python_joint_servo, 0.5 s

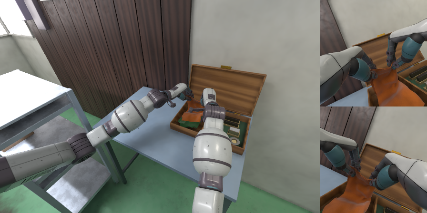R joints 68 15 -21 73 33 -34 7, 1032 -111 1010, 56 34 -75, 78 10 62, 0, tips 22 47 154, 31 64 155, 6 59 154. L joints 73 11 -36 70 17 -32 30, 1032 -23 1006, 55 -35 -75, -78 10 -62, 0, tips 22 -51 154, 32 -67 156, 5 -60 154. Torso joints 476. Base. Camera 289 -304 1554, 65 45 -61, 52 -85 -8
right.servo_j([1.189, 0.257, -0.373, 1.270, 0.580, -0.601, 0.114])
right.gripper.move(0.000)
right.move_thumb(0.022, 0.047, 0.154)
right.move_index(0.031, 0.064, 0.155)
right.move_middle(0.006, 0.059, 0.154)
left.servo_j([1.276, 0.193, -0.628, 1.222, 0.301, -0.555, 0.531])
left.gripper.move(0.000)
left.move_thumb(0.022, -0.051, 0.154)
left.move_index(0.032, -0.067, 0.156)
left.move_middle(0.005, -0.060, 0.154)
torso.move(0.476)
base.move(0.000, 0.000, 0.000)

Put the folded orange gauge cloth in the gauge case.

right.servo_j([1.127, 0.267, -0.360, 1.342, 0.552, -0.621, 0.143])
right.move_thumb(0.026, 0.084, 0.137)
right.move_index(0.028, 0.038, 0.143)
right.move_middle(0.007, 0.049, 0.148)
left.servo_j([1.216, 0.206, -0.615, 1.298, 0.270, -0.589, 0.550])
left.move_thumb(0.026, -0.088, 0.137)
left.move_index(0.028, -0.041, 0.143)
left.move_middle(0.007, -0.049, 0.148)
